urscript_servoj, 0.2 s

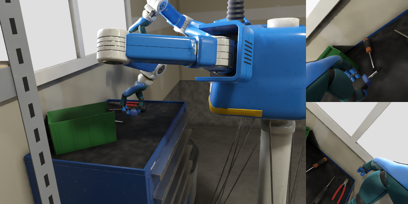R joints 85 61 -44 121 -103 103 -107, 498 -112 319, 0 0 -100, 100 0 0, 96, tips 15 -12 123, 21 106 124, 4 106 125. L joints 91 52 -93 134 54 -91 126, 458 94 73, 0 0 -100, -93 -38 0, 27, tips 15 -26 124, 21 -68 125, 4 -68 125. Torso joints 689. Camera -3 1090 461, 33 -89 -31, -94 -33 -7
servoj([1.4895, 1.0696, -0.7601, 2.1202, -1.8028, 1.8052, -1.8643]) # right
rq_move(0) # right
set_thumb([0.015, -0.012, 0.123]) # right
set_index([0.021, 0.106, 0.124]) # right
set_middle([0.004, 0.106, 0.125]) # right
servoj([1.5847, 0.9161, -1.6315, 2.3341, 0.9507, -1.5937, 2.2045]) # left
rq_move(184) # left
set_thumb([0.015, -0.026, 0.124]) # left
set_index([0.021, -0.068, 0.125]) # left
set_middle([0.004, -0.068, 0.125]) # left
set_torso([0.689])

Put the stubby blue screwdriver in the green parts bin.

servoj([1.4946, 1.0661, -0.7609, 2.1155, -1.8016, 1.8083, -1.8644]) # right
servoj([1.6575, 1.0884, -1.5658, 2.3502, 1.0599, -1.4816, 1.9679]) # left
rq_move(223) # left
set_thumb([0.019, -0.060, 0.110]) # left
set_index([0.020, -0.044, 0.116]) # left
set_middle([0.005, -0.056, 0.120]) # left
set_torso([0.688])
